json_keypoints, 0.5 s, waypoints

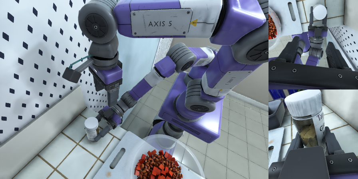R 349 477 51, 21 96 -18, 98 -21 0, 52. L 315 422 275, -1 0 -100, 93 -36 -1, 66. Camera 141 632 600, 25 -63 -73, -86 -49 13
{"right": {"points": [323.7, 362.1, 72.3, 314.0, 485.1, 50.9, 384.0, 469.8, 51.0]}, "left": {"points": [316.1, 421.5, 394.5, 355.0, 406.2, 274.1, 275.2, 437.1, 274.9]}}

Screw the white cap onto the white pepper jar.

{"right": {"points": [323.9, 362.5, 67.5, 304.3, 487.6, 46.1, 393.8, 468.1, 46.3]}, "left": {"points": [306.2, 413.1, 400.0, 344.6, 397.6, 279.5, 264.9, 428.5, 280.5]}}
